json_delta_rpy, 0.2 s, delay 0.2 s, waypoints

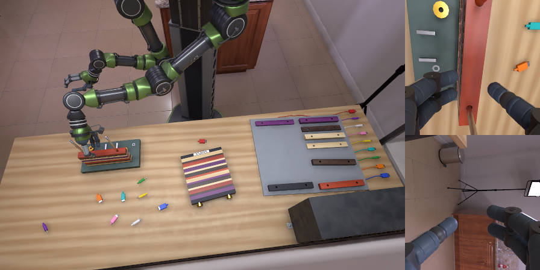R 359 -553 967, 62 -74 -26, 17 -20 97, 34, tips 0 -26 146, 12 25 146, -12 25 146. L 661 -198 1023, 16 7 -98, 90 41 17, 34, tips 0 27 145, 12 -25 146, -12 -25 147. Base. Camera 899 387 1923, -45 -15 -88, -32 95 0

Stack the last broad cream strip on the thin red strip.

{"right": {"position": {"x": 0.1, "y": 0.1, "z": -0.1}, "rotation": {"roll": -0.1, "pitch": 0.0, "yaw": 0.0}, "thumb": {"thumb_x": 0.0, "thumb_y": 0.3, "thumb_z": -0.8}, "index": {"index_x": 0.0, "index_y": -0.4, "index_z": -0.6}, "middle": {"middle_x": 0.0, "middle_y": -0.4, "middle_z": -0.6}}, "left": {"position": {"x": 0.5, "y": 0.2, "z": 59.5}, "rotation": {"roll": -2.3, "pitch": 4.9, "yaw": -0.1}, "thumb": {"thumb_x": 0.0, "thumb_y": -0.2, "thumb_z": 0.0}, "index": {"index_x": 0.0, "index_y": 0.5, "index_z": -0.1}, "middle": {"middle_x": 0.0, "middle_y": 0.1, "middle_z": 0.1}}, "base": {"forward": -0.2, "left": 0.2, "turn_left": 0.0}}
